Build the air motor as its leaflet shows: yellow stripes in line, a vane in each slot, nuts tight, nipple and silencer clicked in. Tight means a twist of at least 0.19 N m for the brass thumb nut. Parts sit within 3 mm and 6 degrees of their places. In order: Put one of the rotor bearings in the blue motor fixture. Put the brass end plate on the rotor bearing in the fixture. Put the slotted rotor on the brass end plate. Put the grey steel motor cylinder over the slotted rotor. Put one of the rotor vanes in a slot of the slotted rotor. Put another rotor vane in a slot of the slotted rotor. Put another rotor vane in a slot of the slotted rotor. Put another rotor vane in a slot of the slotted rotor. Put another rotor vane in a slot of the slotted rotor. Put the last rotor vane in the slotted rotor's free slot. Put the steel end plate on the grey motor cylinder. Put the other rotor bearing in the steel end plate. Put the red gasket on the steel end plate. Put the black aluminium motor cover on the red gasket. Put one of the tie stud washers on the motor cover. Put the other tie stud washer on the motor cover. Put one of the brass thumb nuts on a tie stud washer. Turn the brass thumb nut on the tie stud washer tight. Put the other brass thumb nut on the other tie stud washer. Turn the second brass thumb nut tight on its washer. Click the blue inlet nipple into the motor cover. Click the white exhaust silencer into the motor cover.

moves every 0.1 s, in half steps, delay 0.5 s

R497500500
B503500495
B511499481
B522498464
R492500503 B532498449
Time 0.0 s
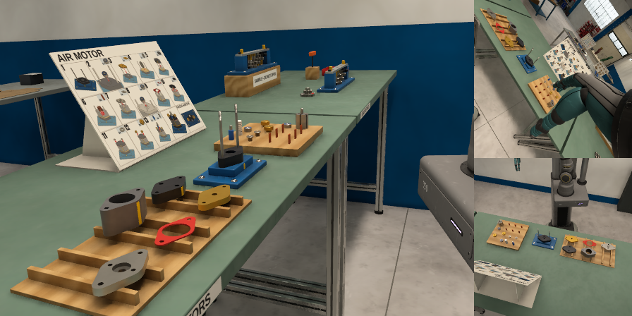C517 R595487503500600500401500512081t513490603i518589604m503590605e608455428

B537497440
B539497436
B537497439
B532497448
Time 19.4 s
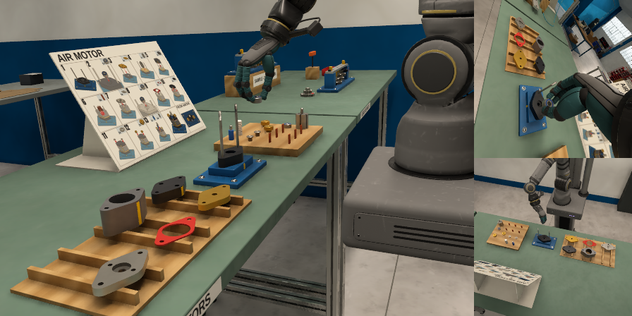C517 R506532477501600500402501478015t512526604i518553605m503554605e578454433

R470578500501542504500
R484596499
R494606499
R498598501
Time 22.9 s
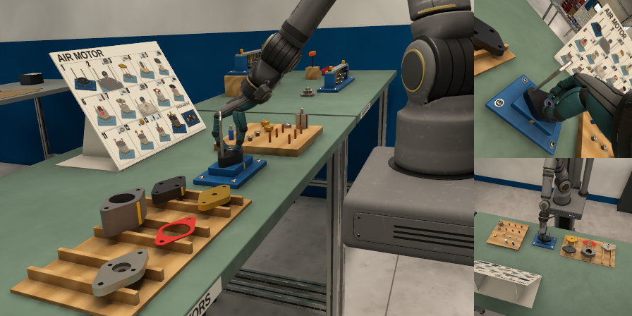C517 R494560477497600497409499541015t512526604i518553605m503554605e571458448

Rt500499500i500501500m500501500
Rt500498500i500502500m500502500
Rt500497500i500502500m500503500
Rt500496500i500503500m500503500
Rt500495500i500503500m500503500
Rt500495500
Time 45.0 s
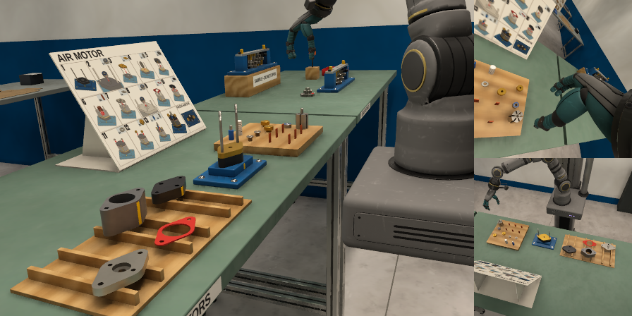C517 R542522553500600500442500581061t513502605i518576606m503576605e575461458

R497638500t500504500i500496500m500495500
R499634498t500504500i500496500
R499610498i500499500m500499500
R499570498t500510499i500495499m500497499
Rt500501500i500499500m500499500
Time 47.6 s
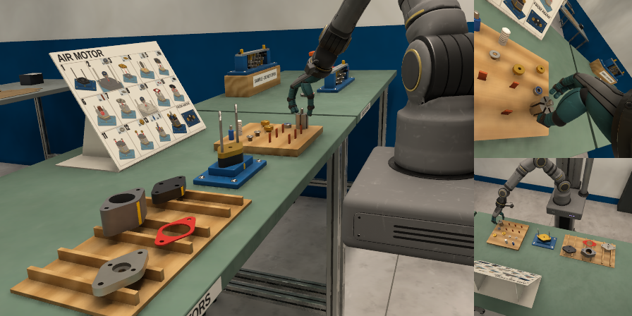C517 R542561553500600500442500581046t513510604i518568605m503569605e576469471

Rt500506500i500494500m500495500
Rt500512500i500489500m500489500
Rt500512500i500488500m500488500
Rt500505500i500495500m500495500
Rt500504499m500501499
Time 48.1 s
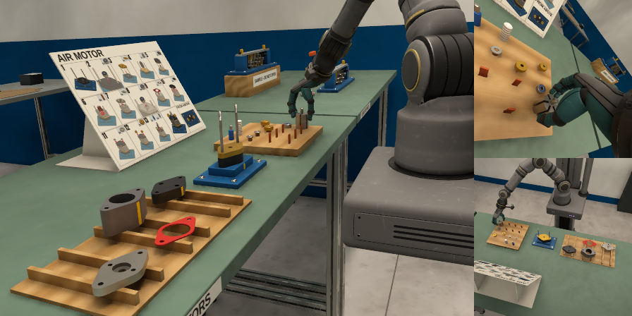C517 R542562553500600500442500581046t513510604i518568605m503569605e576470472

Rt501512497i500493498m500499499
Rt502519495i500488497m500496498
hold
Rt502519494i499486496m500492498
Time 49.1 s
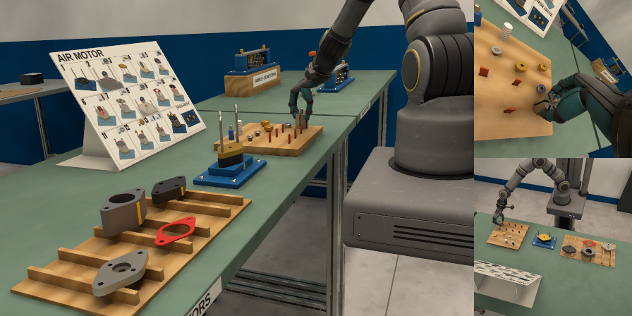C517 R542562553500600500442500581027t513520604i518560605m503560605e576470472

R441404412500476500500t501516496i500489497m501495499
R429416388500472500500t501518495i499488496
R418426374500468500500t502520494i499486496m500494498
R416430368499466498500
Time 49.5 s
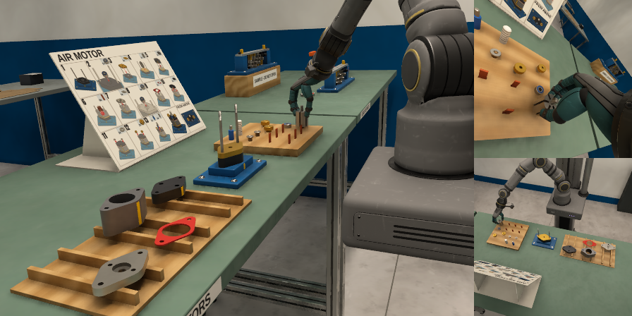C517 R542557552500600500441500581027t513520604i518559605m503559605e575467468

R415430366499466498500
R415432366499466498500
R412432366498466501500
R412436366498464501500
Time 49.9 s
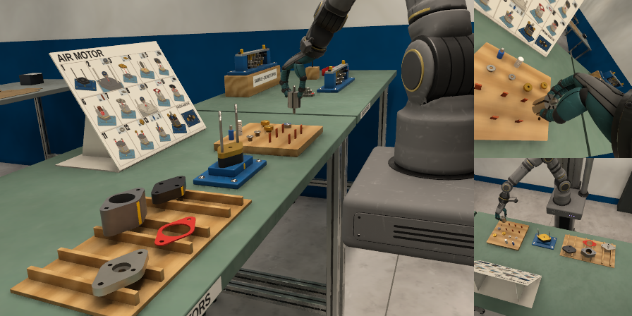C517 R533542539500600500432499573027t513520604i518559605m504559605e575459453

R411446364498464501500
R410460360499464498500
R409478358499464498500
R413498363499466498500
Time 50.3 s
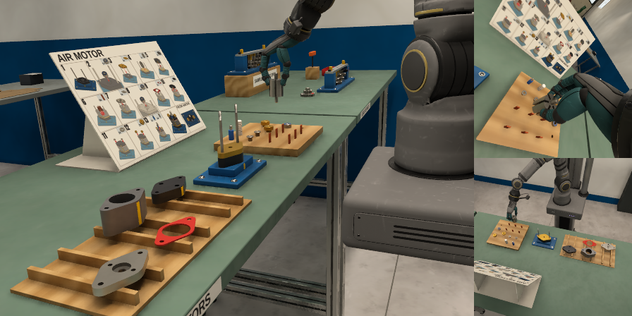C517 R517530514500600501418500558027t513520604i518559605m503559605e576455438

R433534393498472501500
R454566429498482501500
R476592465498490501500
R489602486
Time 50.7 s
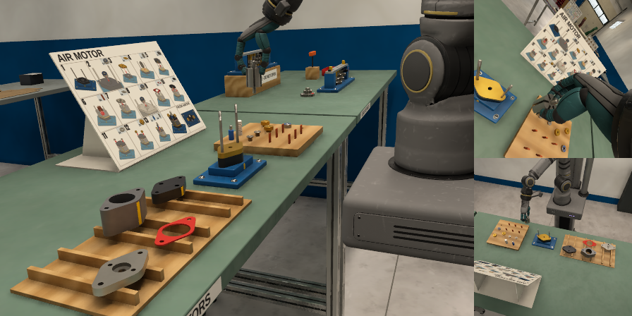C517 R505523495500600501410500543027t513520604i518559605m503559605e578454428

R498596497
R500584500
R501556502
hold
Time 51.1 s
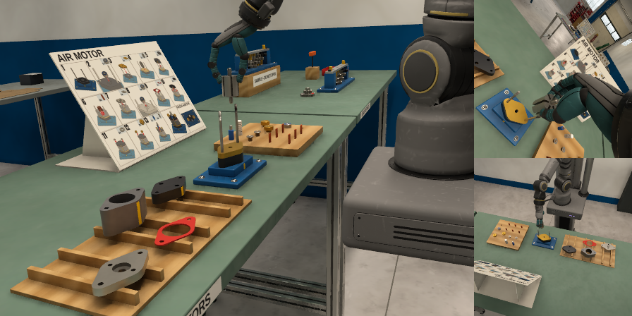C517 R495529478500600500404500529027t513520604i518559605m503559605e577454428

hold
hold
hold
hold
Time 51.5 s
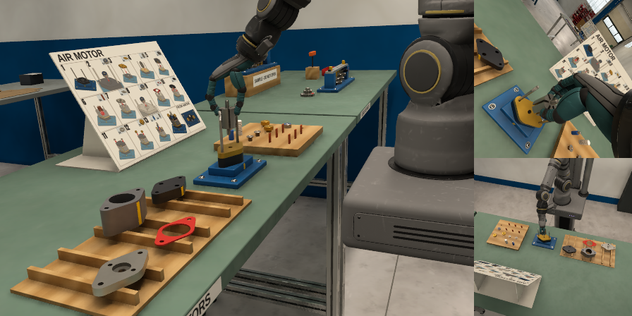C517 R494544477500600500404500528027t513520604i518559605m503559605e573455435

R500498500
hold
hold
hold
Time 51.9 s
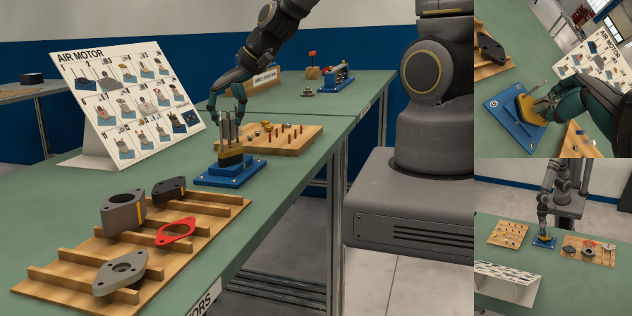C517 R494546477500600500404500528027t513520604i518559605m503559605e573455436

R500500500504496499500
R500502500507492500500
R499504498
R500504500
R500504500
R500504500
R500508500
R501512502
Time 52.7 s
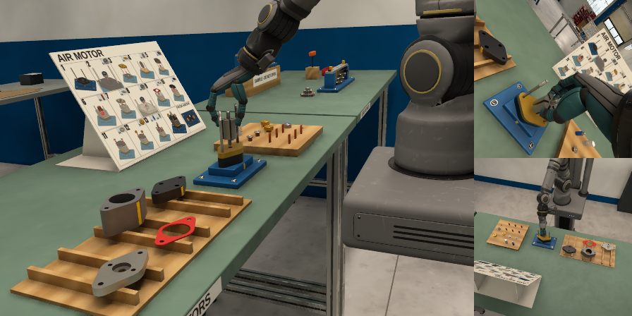C517 R494547477500600503403499525027t513520604i518559605m503559605e573455436

R501512502
hold
hold
hold
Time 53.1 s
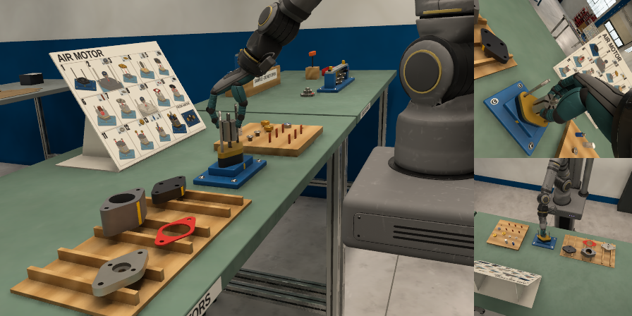C517 R494548477500600503403499525027t513520604i518559605m503559605e572455436

hold
R498506501
R498514501
R500514500
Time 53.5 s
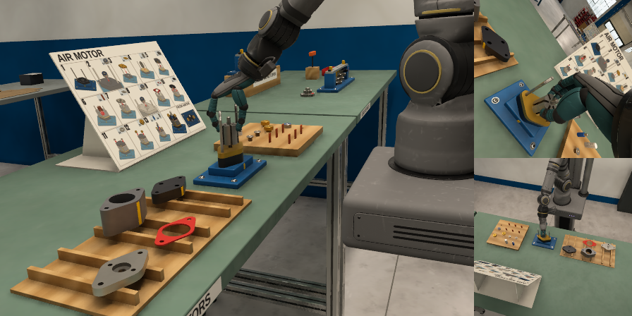C517 R494550477500600503403499525027t513520604i518559605m503559605e572455437

hold
R501502502
hold
hold
hold
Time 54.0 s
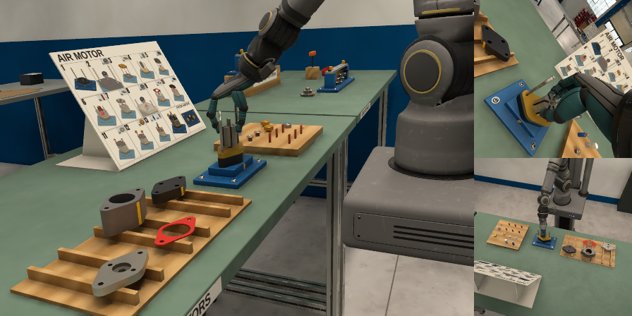C517 R494551477500600503403499525027t513520604i518559605m503559605e571456438

Rt501510498i499493499m500497499
Rt499500500i500499500m500499500
R498498501t500499500i500501500m500501500
R498492501t500498500i500501500m500502500
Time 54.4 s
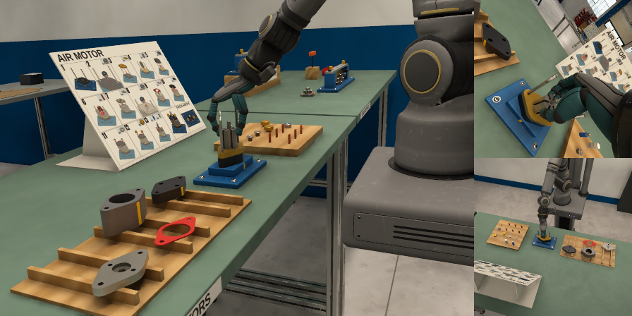C517 R494552477500600503403499525027t513520604i518559605m503559605e571456438

R498470501t500499500i500502500m500503500
R500444500t500498500i500503500m500503500
R498414497t500491500i500508500m500508500
R493398488t500486500i500513500m500513500
R472412456499504498500t500485500i500514500m500514500
R450440420499506498500t500490500
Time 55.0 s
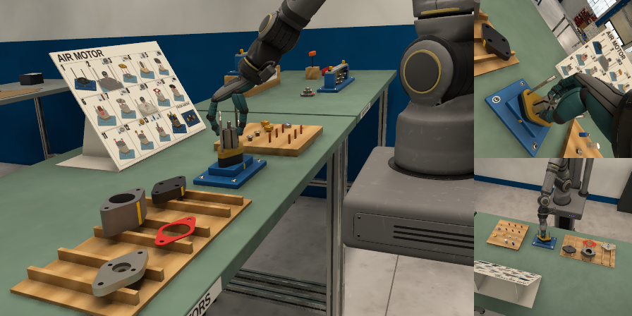C517 R494550477500600503403499525032t513517604i518561605m503561605e571455438

R431472387497508500500e496500471
R421494374497510500500
R424514375497510500500
R426526378498510501500
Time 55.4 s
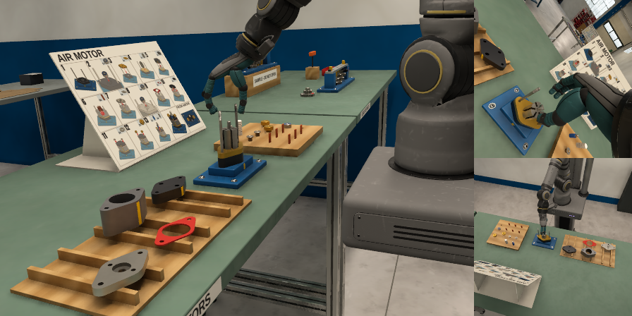C517 R493536475500600503403499525056t513505605i518573606m503573605e576454430

R426534381497510502500
R421540377496510505500
R417546375496510505500
R416550371499510506500
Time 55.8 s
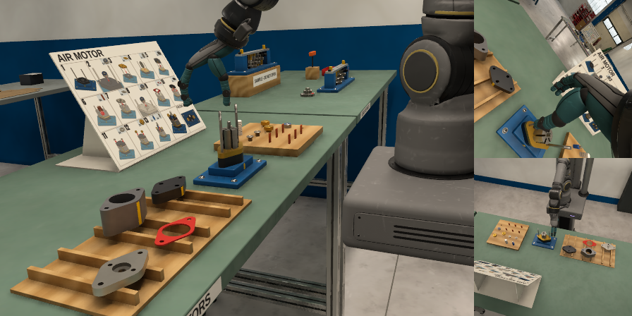C517 R482534456502600502405501530065t513500605i518578606m503578605e574454427

R419552371500510503500
R421554374500510503500
R435554396500510503500
R455556426
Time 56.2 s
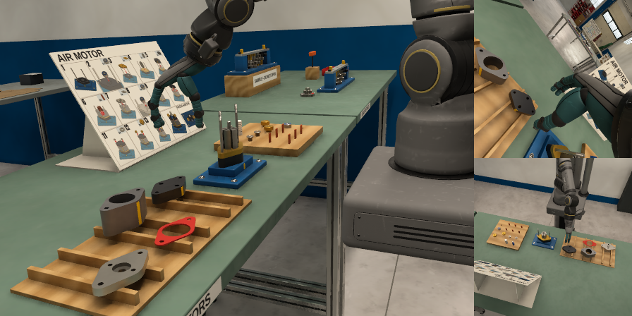C517 R468541433502600500406501535065t513500605i518578605m503578605e564457439

R474546459
hold
R496512495
hold
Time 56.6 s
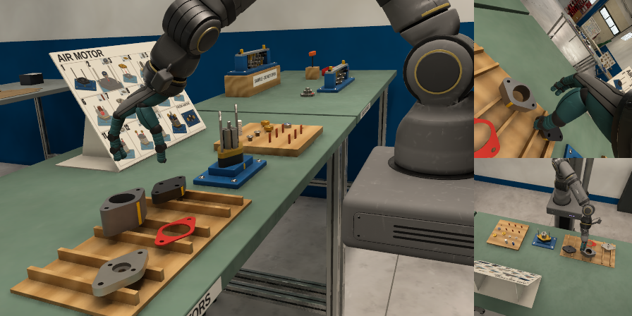C517 R457548416501600500408501540065t513500605i518578605m503578605e544466440

hold
hold
hold
hold
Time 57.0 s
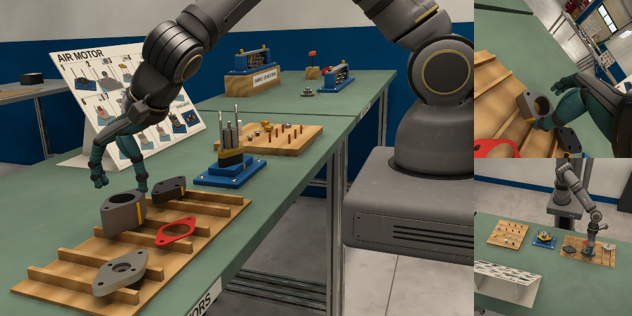C517 R454554410500600500409500541065t513500605i518578605m503578605e538470438

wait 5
R502512503
R502526503
R502536503
R501536502
R501526502
hold
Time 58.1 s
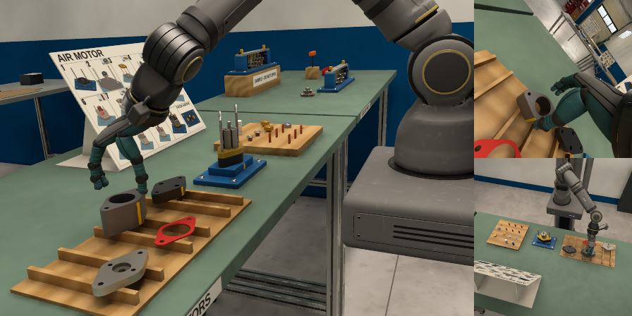C517 R454554410500600500409500541065t513500605i518578605m503578605e538470438

hold
hold
hold
Rt500503500i500498500m500497500
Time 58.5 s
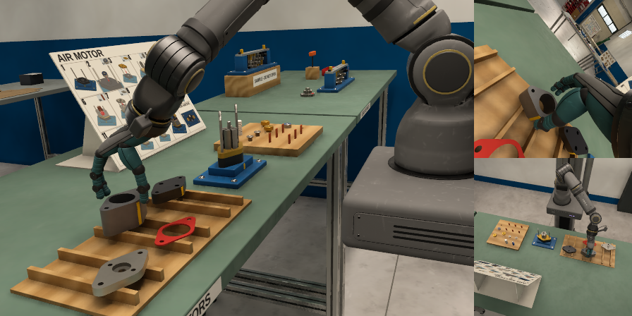C517 R454560410500600500409500541065t513500605i518578605m503578605e536472438

Rt500508500i500492500m500492500
Rt500512500i500489500m500488500
Rt500512500i500489500m500488500
Rt500502500i500499500m500499500
Rt500509499i499495499m500499499
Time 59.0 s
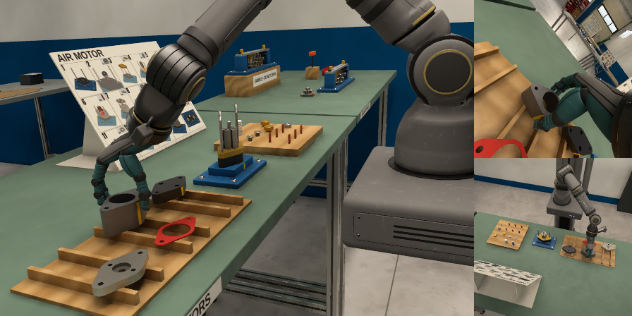C517 R454561410500600500409500541064t513500605i518578605m503578605e536472438

Rt501520497i499488498m501496498
Rt502526495i499483498m501492498
hold
Rt502527494i500480497m500488498
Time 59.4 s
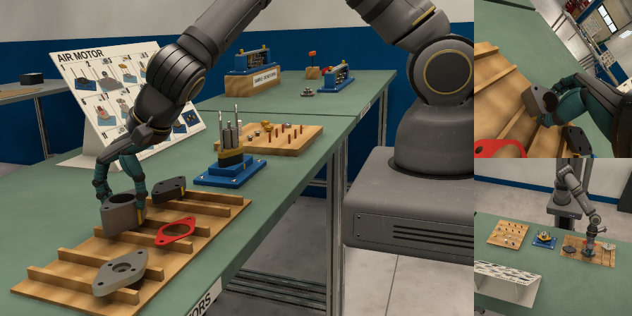C517 R454561410500600500409500541047t513510604i518570605m503569605e536472438

hold
hold
Rt502528494
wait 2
R502472506
R508444514
R525416544
R548400577
R563398605
R571402619
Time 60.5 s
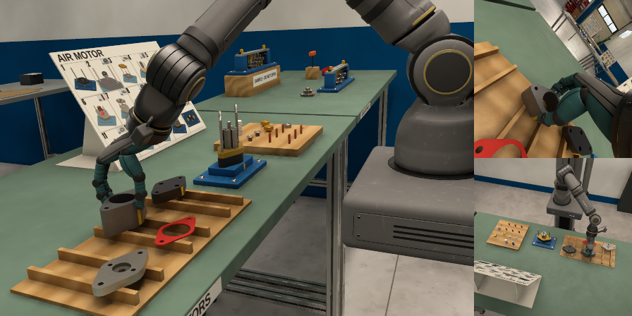C517 R454561410500600500409500541045t513510605i519568606m503568605e536472438

R575406624
R576410625
R579416628
R578424631
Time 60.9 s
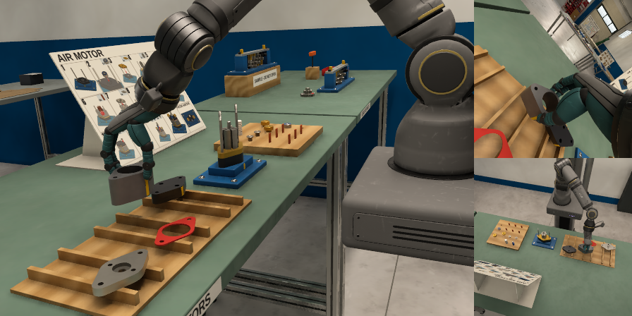C517 R461545422500600500409500541045t513510605i519568606m503568605e549463440

R580440637
R581456642
R582474643
R583486638
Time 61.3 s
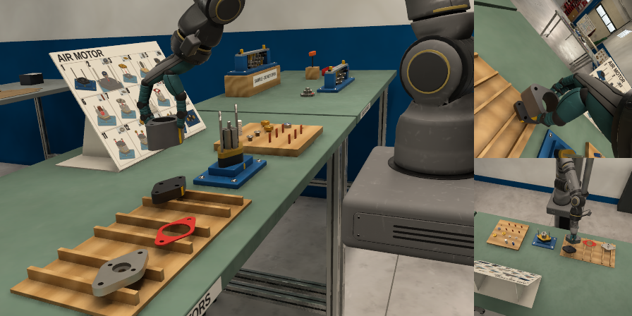C517 R472533440500600500409500541045t513510605i519568606m503568605e569455433

R567504610
R549518578
R526518545
hold
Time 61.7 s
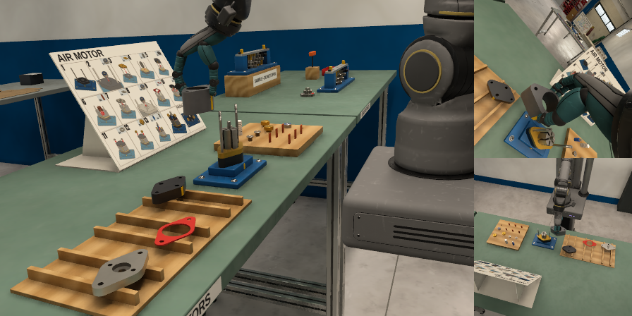C517 R485526462500600500409500541045t513510605i519568606m503568605e578454424

hold
hold
hold
R500496500
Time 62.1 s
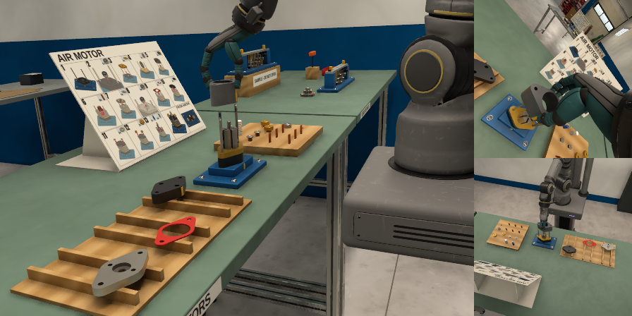C517 R494528477500600500409500541045t513510605i519568606m503568605e579454426

hold
hold
R499496498
hold
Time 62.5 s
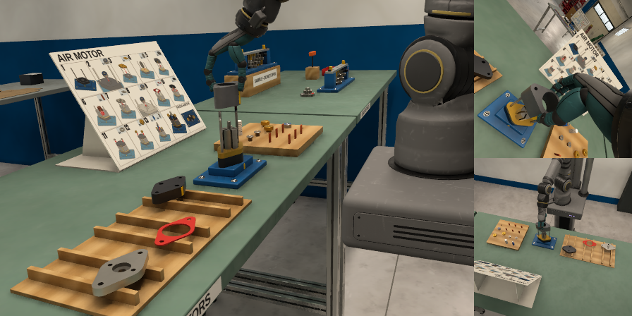C517 R494529477500600500409500541045t513510605i519568606m503568605e579454426

hold
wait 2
R501496502
hold
hold
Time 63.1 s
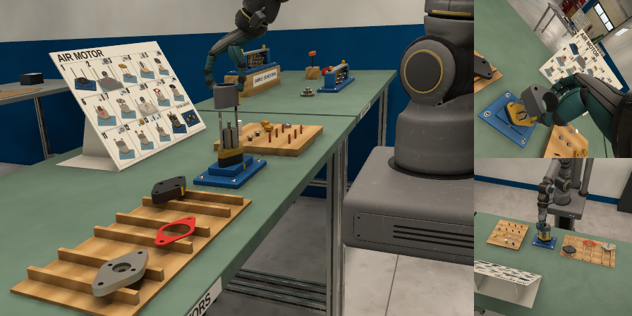C517 R494529477500600500409500541045t513510605i519568606m503568605e579454426

hold
R500498500
hold
R500500500
R500500503
R500502503
R501502502t503529493i497481496m502490498
R500504500
R500506500
hold
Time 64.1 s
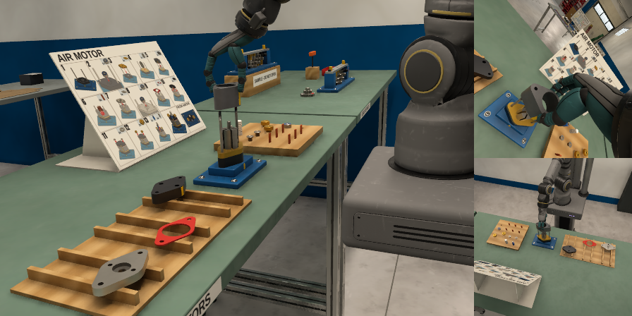C517 R494529477500600500409500541045t513510605i519568606m503568605e579454426

hold
hold
hold
R501518502
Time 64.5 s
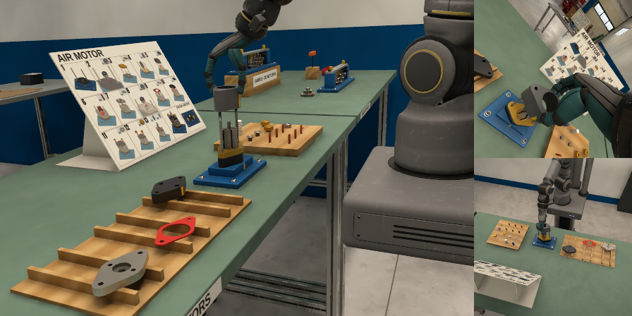C517 R494530477500600500409500541045t513510605i517568605m504568605e578454427

R501538502
R501550502
R501550502
R500544500
R500542500
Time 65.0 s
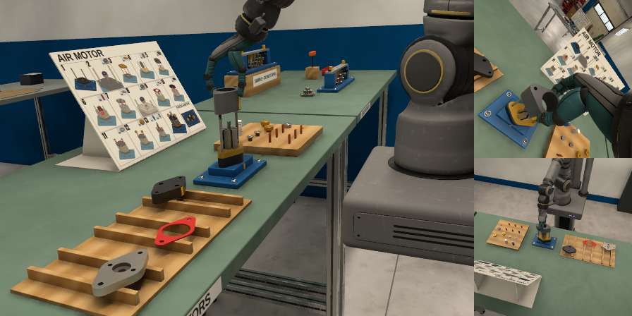C517 R494531477500600500409500541045t513510605i517568605m504568605e578454427

R500546500
R501552502t501528493i500481497m500490498
R501546502
R501534502
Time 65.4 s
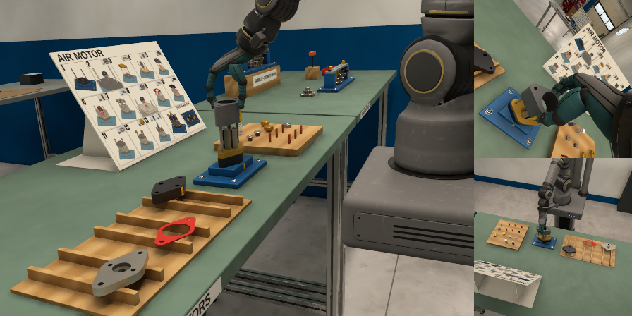C517 R494540477500600500409500541045t513510605i517568605m504568605e575454431

hold
hold
hold
R500498500
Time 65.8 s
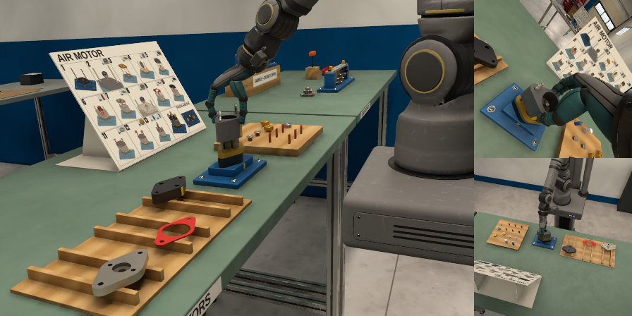C517 R494549477500600500409500541045t513510605i517569605m503568605e572455436

hold
hold
R500500500t500515498i500490499m500495499
R500498500t501500500i500499500m500499500
